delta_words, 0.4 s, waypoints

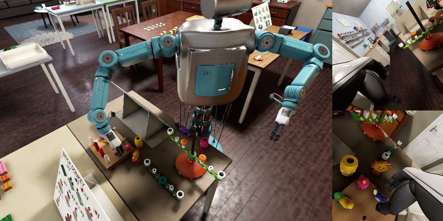R -293 804 590, -12 98 13, 68 17 -71, 44, tips 16 17 125, 21 77 126, 4 76 126. L 504 702 584, -14 97 -22, 52 26 81, 59, tips 15 -10 124, 21 -83 125, 4 -84 125. Base. Camera 1628, -2 67 74, 100 3 0

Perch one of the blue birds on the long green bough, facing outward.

R right 1 down 33 tipnear 1 ccw 1 close 18t499508500i500489500m500490500 L right 0 close 1t500501500i500499500m500500500 B500500500
